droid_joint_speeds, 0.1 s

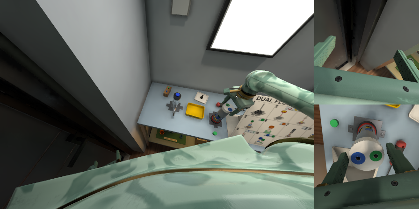R joints -17 72 3 110 98 -97 141, 304 -471 164, 0 1 -100, 100 -6 0, 71. L joints -43 19 -23 113 -52 -48 -83, 211 242 24, 76 20 -61, 25 -97 0, 110. Torso joints 497. Base. Camera 92 -15 671, 53 -11 -84, -21 -98 0

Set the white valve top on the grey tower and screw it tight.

[0.08, -0.16, 0.04, -0.02, 0.01, -0.23, -1.98, 0.35, 0.00, 0.00, 0.00, -0.01, -0.01, 0.00, 0.00, 0.00, 0.002, 0.000, 0.000, 0.00]
